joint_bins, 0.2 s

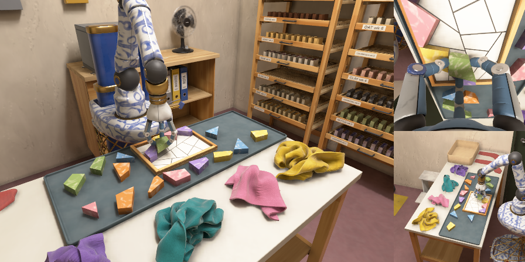R joints -15 13 -23 126 7 43 20, 409 -38 64, 0 0 -100, 84 -54 0, 44, tips 0 -30 146, 27 16 146, -26 15 146. Torso joints 496. Base. Camera 1124 -415 531, -70 53 -48, 60 80 -1

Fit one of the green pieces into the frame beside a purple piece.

120 130 118 130 133 125 125 53 128 128 128 128 128 128 128 129 128 128 128 128 128
